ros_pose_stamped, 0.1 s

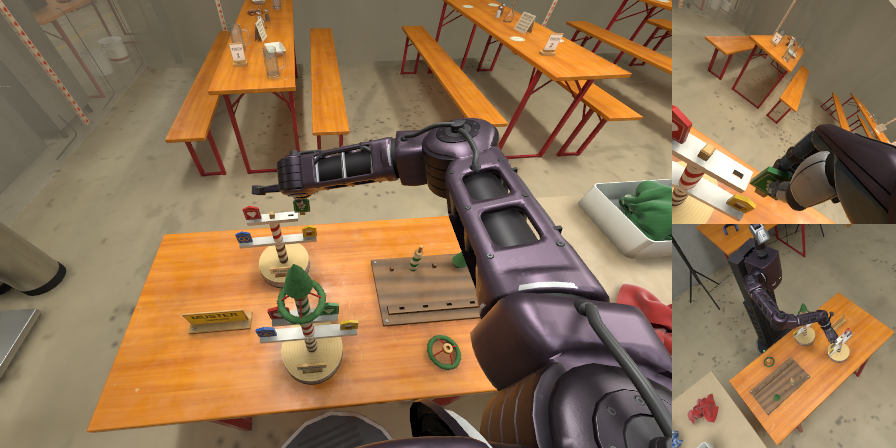R 607 -112 304, 5 1 -100, 93 -36 4, 1, tips 13 31 104, 21 44 106, 5 46 105, -8 36 47, -18 35 42. Base. Head -20 50. Camera 124 -29 797, 60 -22 -77, -34 -94 0
pose: {position: {x: 0.6070, y: -0.1121, z: 0.3045}, orientation: {x: 0.824, y: 0.567, z: 0.023, w: 0.008}}
gripper: {position: 0.0012}
thumb: {thumb_x: 0.0128, thumb_y: 0.0310, thumb_z: 0.1043}
index: {index_x: 0.0208, index_y: 0.0437, index_z: 0.1061}
middle: {middle_x: 0.0055, middle_y: 0.0458, middle_z: 0.1053}
ring: {ring_x: -0.0082, ring_y: 0.0357, ring_z: 0.0468}
little: {little_x: -0.0185, little_y: 0.0354, little_z: 0.0423}
base: {forward: 0.0000, left: 0.0000, turn_left: 0.000}
head: {pan: -0.348, tilt: 0.873}

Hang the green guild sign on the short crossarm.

pose: {position: {x: 0.6224, y: -0.0864, z: 0.3074}, orientation: {x: 0.826, y: 0.563, z: 0.027, w: 0.009}}
gripper: {position: 0.0000}
thumb: {thumb_x: 0.0155, thumb_y: 0.0460, thumb_z: 0.0990}
index: {index_x: 0.0176, index_y: 0.0350, index_z: 0.1020}
middle: {middle_x: 0.0048, middle_y: 0.0393, middle_z: 0.1017}
ring: {ring_x: -0.0083, ring_y: 0.0358, ring_z: 0.0466}
little: {little_x: -0.0182, little_y: 0.0355, little_z: 0.0423}
base: {forward: -0.0001, left: 0.0000, turn_left: -0.001}
head: {pan: -0.349, tilt: 0.873}
